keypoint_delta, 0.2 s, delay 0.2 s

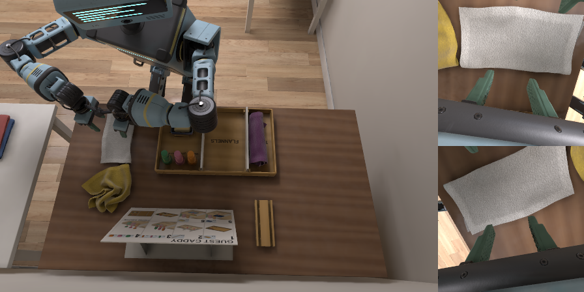R -501 1050 555, 13 99 -2, -14 0 -99, 56. L -381 1049 526, -18 98 0, 14 3 99, 56. Base. Camera 1157, 1 92 39, 100 -1 0

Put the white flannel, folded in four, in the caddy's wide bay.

R488500490499499505518500504 L496500509494499500512501498 B500500500
